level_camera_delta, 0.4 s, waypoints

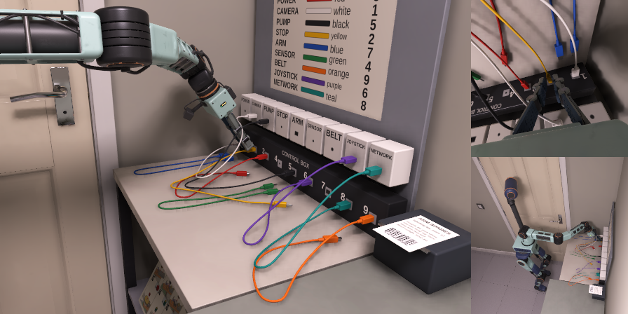R 30 338 1104, 52 82 25, -43 0 90, 18. Base. Camera 405, 0 33 94, 100 -1 0

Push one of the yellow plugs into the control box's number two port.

R452487508499499501499
